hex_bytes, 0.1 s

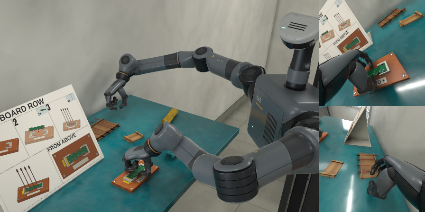R -148 702 1448, 24 93 -28, -85 6 -52, 6, tips 17 30 108, 25 62 109, 6 44 75, -13 40 67. L -43 747 1037, -3 100 1, 93 4 -36, 17, tips 17 -23 108, 26 -67 109, 6 -44 64, -13 -42 58. Camera 764, 2 42 91, 100 -5 0

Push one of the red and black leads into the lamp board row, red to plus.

800800800800800800EEB800800800800800800800800800800800800800800800800800800C7180C8017F980080080080080781280180D815
